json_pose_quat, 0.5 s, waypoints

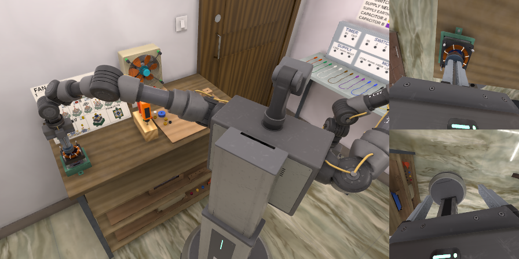R 341 -179 914, 0 0 -100, 0 -100 0, 110. L -289 759 961, 2 1 -100, 93 -37 1, 8. Base. Camera -587 -133 1762, 61 42 -67, 58 -81 2
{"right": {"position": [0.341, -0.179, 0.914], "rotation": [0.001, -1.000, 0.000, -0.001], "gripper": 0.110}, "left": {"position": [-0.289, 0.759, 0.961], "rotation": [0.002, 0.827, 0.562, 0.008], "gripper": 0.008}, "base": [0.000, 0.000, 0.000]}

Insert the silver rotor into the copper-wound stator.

{"right": {"position": [0.342, -0.180, 0.914]}, "left": {"position": [-0.288, 0.760, 0.955], "rotation": [-0.006, 0.828, 0.561, 0.007], "gripper": 0.000}, "base": [0.000, 0.000, -0.001]}
